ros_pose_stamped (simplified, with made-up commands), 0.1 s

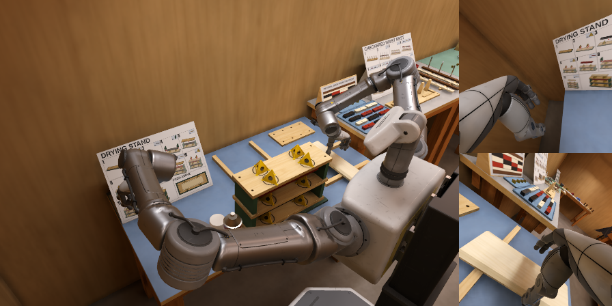R 437 -459 82, 0 -1 -100, -21 -98 1, 93, tips 10 -4 134, 26 105 135, 7 106 135, -11 44 71. L 598 472 283, 0 0 -100, -88 -48 0, 39, tips 14 -23 134, 25 -78 136, 7 -79 135, -11 -44 71. Base. Camera -141 785 1085, 57 -54 -62, -70 -72 -1
right_pose: {position: {x: 0.4370, y: -0.4587, z: 0.0819}, orientation: {x: 0.995, y: -0.104, z: -0.002, w: 0.004}}
right_gripper: {position: 0.0933}
right_thumb: {thumb_x: 0.0097, thumb_y: -0.0040, thumb_z: 0.1336}
right_index: {index_x: 0.0255, index_y: 0.1052, index_z: 0.1350}
right_middle: {middle_x: 0.0066, middle_y: 0.1057, middle_z: 0.1354}
right_ring: {ring_x: -0.0111, ring_y: 0.0438, ring_z: 0.0712}
left_pose: {position: {x: 0.5982, y: 0.4718, z: 0.2830}, orientation: {x: 0.859, y: -0.512, z: -0.002, w: 0.001}}
left_gripper: {position: 0.0394}
left_thumb: {thumb_x: 0.0140, thumb_y: -0.0228, thumb_z: 0.1339}
left_index: {index_x: 0.0253, index_y: -0.0782, index_z: 0.1356}
left_middle: {middle_x: 0.0066, middle_y: -0.0787, middle_z: 0.1354}
left_ring: {ring_x: -0.0110, ring_y: -0.0437, ring_z: 0.0710}
base: {forward: 0.0000, left: 0.0000, turn_left: 0.000}

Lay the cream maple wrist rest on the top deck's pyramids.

right_pose: {position: {x: 0.4368, y: -0.4585, z: 0.0773}, orientation: {x: 0.995, y: -0.104, z: -0.002, w: 0.003}}
right_gripper: {position: 0.0904}
right_thumb: {thumb_x: 0.0097, thumb_y: -0.0020, thumb_z: 0.1336}
right_index: {index_x: 0.0255, index_y: 0.1042, index_z: 0.1350}
right_middle: {middle_x: 0.0066, middle_y: 0.1047, middle_z: 0.1354}
right_ring: {ring_x: -0.0111, ring_y: 0.0437, ring_z: 0.0713}
left_pose: {position: {x: 0.5984, y: 0.4715, z: 0.2831}, orientation: {x: 0.859, y: -0.511, z: -0.001, w: 0.000}}
left_thumb: {thumb_x: 0.0142, thumb_y: -0.0227, thumb_z: 0.1339}
left_index: {index_x: 0.0258, index_y: -0.0780, index_z: 0.1356}
left_middle: {middle_x: 0.0066, middle_y: -0.0781, middle_z: 0.1353}
left_ring: {ring_x: -0.0110, ring_y: -0.0436, ring_z: 0.0711}
